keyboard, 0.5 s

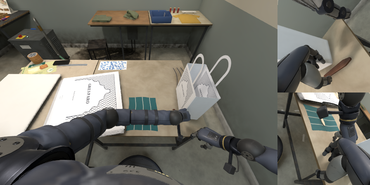R 317 616 131, 0 100 0, -68 0 73, 26, tips 15 18 124, 15 75 125, 6 44 74, -10 40 66, -21 39 60. L 269 665 288, -4 92 39, -99 2 -14, 23, tips 15 -21 125, 16 -73 125, 6 -44 75, -10 -41 66, -21 -39 60. Base. Camera 742, 0 80 60, 100 0 0

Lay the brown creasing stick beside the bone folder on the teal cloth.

L> d9 r2 s1 i1 e3 j1
